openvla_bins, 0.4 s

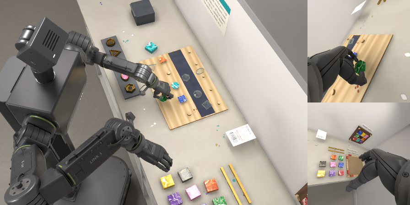R 2 181 1159, 1 52 85, 97 20 -14, 81, tips 13 -10 103, 18 89 104, 3 90 105, -11 90 102, -24 88 86. L 46 -19 1751, 2 52 85, -99 -9 8, 20, tips 14 -16 91, 14 -60 92, 6 -37 55, -8 -35 49, -18 -35 44. Base. Camera 1531, -2 -52 -85

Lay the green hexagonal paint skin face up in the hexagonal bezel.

128 128 128 128 128 128 255 128 128 128 128 128 128 128 128 128 128 128 128 128 128 128 68 103 144 128 156 174 16 128 128 128 128 128 128 128 128 128 128 128 128 128 128 128 128 128 128
